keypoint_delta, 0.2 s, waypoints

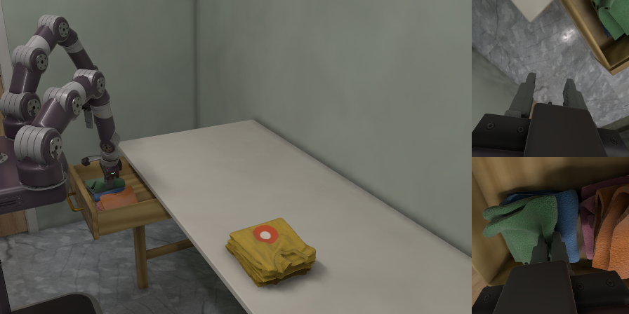R -480 936 1735, -17 94 29, 47 34 -81, 10. L -587 773 1975, -1 100 0, -38 -1 -93, 45. Base. Camera 1648, 1 42 91, 100 -3 0

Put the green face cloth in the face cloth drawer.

R501496496489492519510507483 L500500500 B501500500
